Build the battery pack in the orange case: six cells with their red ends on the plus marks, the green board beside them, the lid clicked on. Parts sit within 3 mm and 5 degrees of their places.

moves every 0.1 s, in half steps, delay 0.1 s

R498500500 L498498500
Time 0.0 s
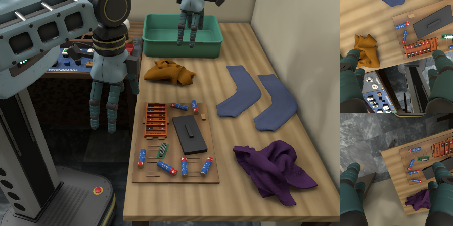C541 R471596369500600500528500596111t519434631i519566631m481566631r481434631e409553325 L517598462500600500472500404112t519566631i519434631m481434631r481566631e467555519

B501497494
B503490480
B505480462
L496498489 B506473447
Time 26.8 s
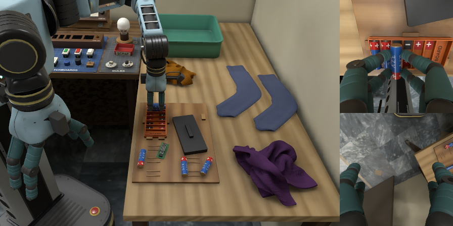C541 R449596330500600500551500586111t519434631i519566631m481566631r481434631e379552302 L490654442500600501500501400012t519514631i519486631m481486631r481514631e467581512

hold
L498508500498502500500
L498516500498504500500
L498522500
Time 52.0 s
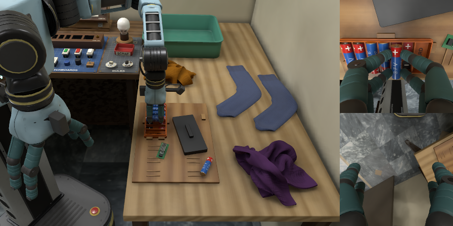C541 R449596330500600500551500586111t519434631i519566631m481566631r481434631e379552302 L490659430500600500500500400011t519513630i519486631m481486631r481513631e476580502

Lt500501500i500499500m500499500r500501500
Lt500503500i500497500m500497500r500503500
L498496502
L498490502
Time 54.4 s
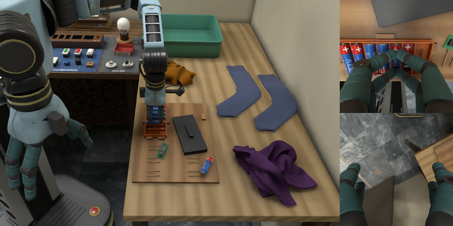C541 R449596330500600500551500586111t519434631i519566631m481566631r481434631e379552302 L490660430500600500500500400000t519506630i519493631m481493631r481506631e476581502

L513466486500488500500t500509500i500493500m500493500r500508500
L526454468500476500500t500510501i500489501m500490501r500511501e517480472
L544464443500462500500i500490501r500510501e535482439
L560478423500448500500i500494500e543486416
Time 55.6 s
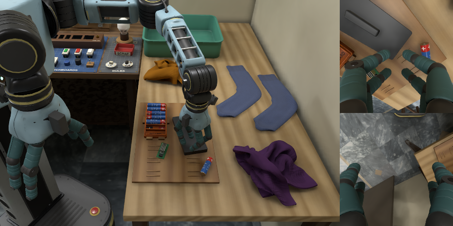C541 R449596330500600500551500586111t519434631i519566631m481566631r481434631e379553303 L520652395499600501574501433018t519517631i519483631m481483631r481517632e487579464

L549500441499458496500
L534498457499468496500
L519498475498482498500
hold
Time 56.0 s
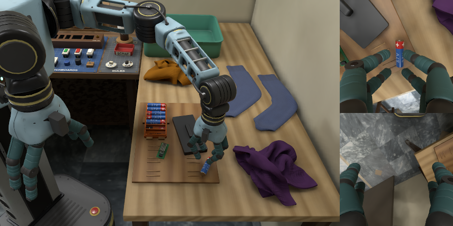C541 R449596330500600500551500586111t519434631i519566631m481566631r481434631e379553303 L528652384500600500589501454018t519517631i519483631m481483631r481517632e485582448

L502500500
hold
hold
L498524502
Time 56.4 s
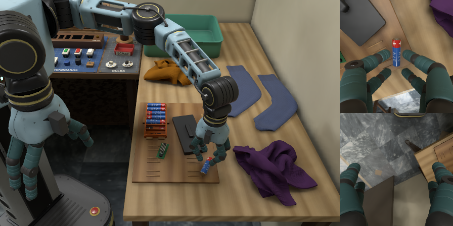C541 R449596330500600500551500586111t519434631i519566631m481566631r481434631e379553303 L529652384500600500589500455018t519517631i519483631m481483631r481517632e485583445

L497548504
L499552504
L499540504
L500524502
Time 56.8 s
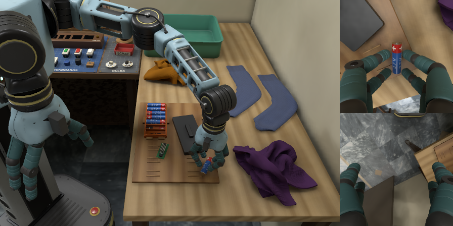C541 R449596330500600500551500586111t519434631i519566631m481566631r481434631e379553303 L529660384500600500589500455018t519517631i519483631m481483631r481517632e484587444

L498516502
L498508502
L498504502
hold
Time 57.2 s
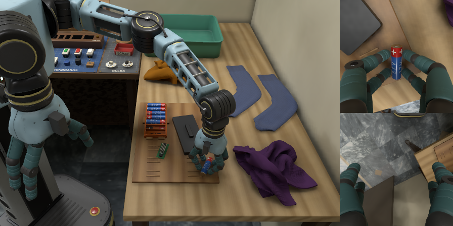C541 R449596330500600500551500586111t519434631i519566631m481566631r481434631e379553303 L529663384500600500589500455018t519517631i519483631m481483631r481517632e484588443

hold
Lt500495500i500505500m500505500r500494500
hold
Lt500495500m500506500r500494500
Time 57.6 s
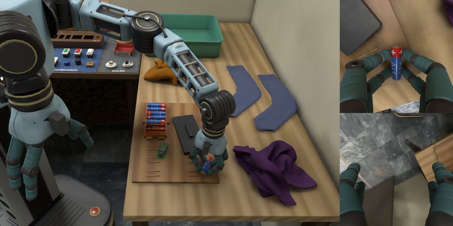C541 R449596330500600500551500586111t519434631i519566631m481566631r481434631e379553303 L529663384500600500589500455015t519515631i519484631m481485632r481516632e484588443

Lt500498498i500504498m500506497r500494497
Lt500494497i500511496m500512495r500488495
Lt500490495i500517492m500518491r500483491
Lm500517492r500483492
hold
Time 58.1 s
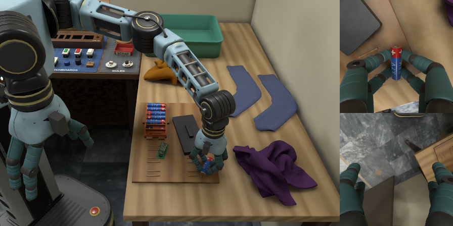C541 R449596330500600500551500586111t519434631i519566631m481566631r481434631e379553303 L529663384500600500589500455012t519514630i519486631m481486631r481514631e484588443

Li500515494
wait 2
L498480502
L495460503500502500500
L483450515500510500500
L468456533500522500500
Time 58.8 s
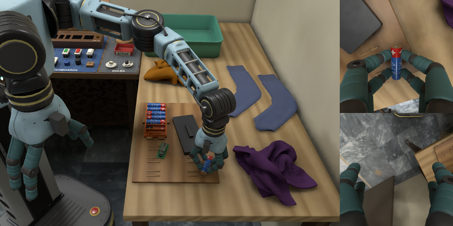C541 R449596330500600500551500586111t519434631i519566631m481566631r481434631e379553303 L529660384500600500589500455012t519514630i519486631m481486631r481514631e484587444

L448472554500540500500
L433486570500554500500
L425496581502560502500
L421498582502564502500
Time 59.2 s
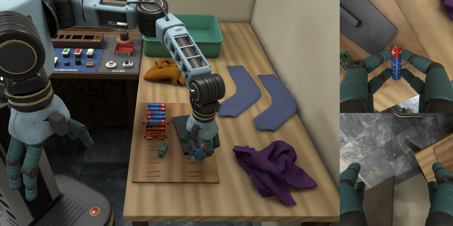C541 R449596330500600500551500586111t519434631i519566631m481566631r481434631e379553303 L522655391501600500578499437012t519514630i519486631m481486631r481514631e487581458

L421500584502564502500
L421500582502564502500
L421500584502564502500
L421500582502564502500e476496583
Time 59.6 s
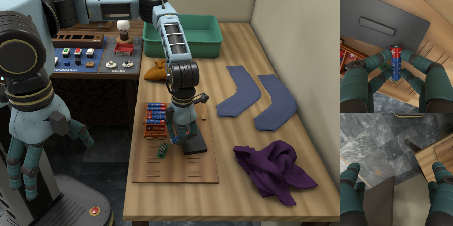C541 R449596330500600500551500586111t519434631i519566631m481566631r481434631e379553303 L506654408501600500544499410012t519514630i519486631m481486631r481514631e485579481

L426500577502560502500e473496576
L434500568502552502500e472498566
L446500554502542502500e474502554
L461500540502532502500e481502537
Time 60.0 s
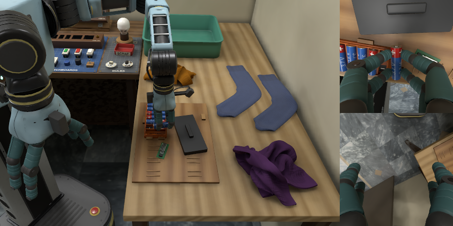C541 R449596330500600500551500586111t519434631i519566631m481566631r481434631e379553303 L494654421501600500510500401012t519514630i519486631m481486631r481514631e480579495

L476500524502520502500
hold
hold
hold
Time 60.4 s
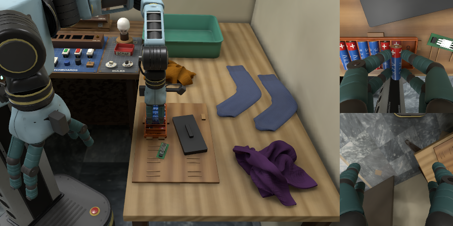C541 R449596330500600500551500586111t519434631i519566631m481566631r481434631e379553303 L490654425500600500498500400012t519514630i519486631m481486631r481514631e478579498

L498508500500498500500
L498518500
L498522500
L498520500
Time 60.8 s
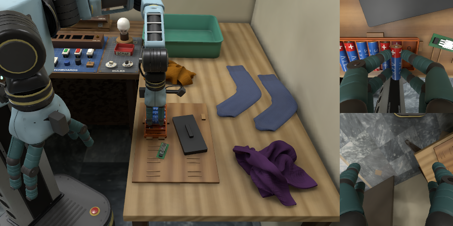C541 R449596330500600500551500586111t519434631i519566631m481566631r481434631e379553303 L490657425500600501499501400012t519514630i519486631m481486631r481514631e479580497

L498516500
L498512500498498500500t500494498i500512495m500513495r500487495
L500506500t500498500i500504499m500504499r500496499
Lt500501500i500499500m500499500r500501500
